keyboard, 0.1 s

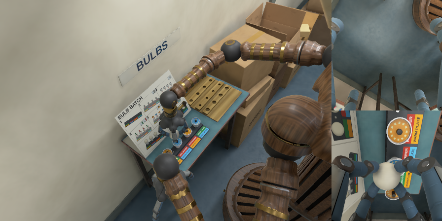R -79 1089 698, 0 100 0, 11 0 -99, 47, tips 0 -33 178, 33 0 178, 0 33 178, -33 0 178. L -76 959 315, 0 100 0, 67 0 75, 195, tips 0 110 179, 110 0 179, 0 -110 179, -110 0 179. Base. Camera 1219, -9 78 62, 99 11 0

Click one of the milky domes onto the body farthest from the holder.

R> a9 f1 s19 x15
